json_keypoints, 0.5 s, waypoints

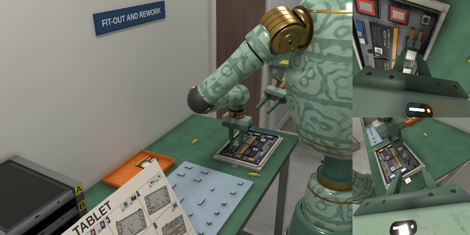R 454 28 105, -27 82 -51, 95 31 0, 50. L 334 220 34, 1 0 -100, 76 64 0, 30. Base. Camera -778 769 717, 88 -23 -41, -28 -96 -5
{"right": {"points": [486.3, -70.7, 165.3, 420.6, 16.6, 104.5, 487.4, 38.7, 104.8]}, "left": {"points": [333.5, 219.9, 153.6, 353.4, 236.3, 33.8, 314.9, 203.8, 33.5]}, "base": [0.0, 0.0, 0.000]}

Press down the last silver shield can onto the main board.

{"right": {"points": [486.3, -70.7, 165.4, 420.5, 16.5, 104.5, 487.4, 38.7, 104.8]}, "left": {"points": [333.1, 219.9, 157.2, 341.7, 226.7, 37.3, 326.1, 213.6, 37.2]}, "base": [0.2, 0.0, 0.000]}
